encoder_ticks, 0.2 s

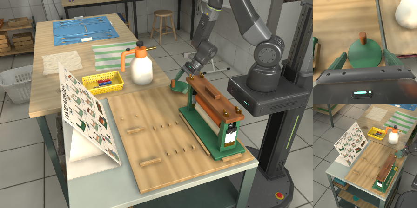R joints 45 45 117 112 30 -155, 416 -177 39, 64 1 -77, 2 -100 1, 110. Torso joints 529. Base. Camera 873 911 741, -24 -79 -57, -95 30 -2
2562,2564,3378,3327,2390,289,110,529,0,0,2048

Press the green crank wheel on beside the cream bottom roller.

2563,2565,3378,3327,2391,288,70,529,0,0,2048
